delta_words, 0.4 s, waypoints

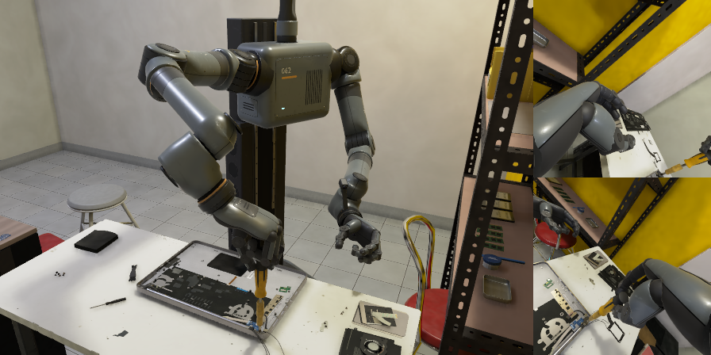R -8 410 600, 5 100 0, 98 -5 -17, 6, tips 17 31 123, 25 62 124, 6 45 63, -14 43 56. L 196 501 794, -56 4 -83, -83 -9 55, 40, tips 16 -18 123, 26 -75 124, 6 -75 124, -13 -40 67. Camera 582, 0 38 92, 100 -1 0

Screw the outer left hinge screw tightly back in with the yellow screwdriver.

R down 2 cw 2 close 6t503515495i499486495m500500500r500500500 L right 0 open 1t500500500i500500500m500501500r500500499
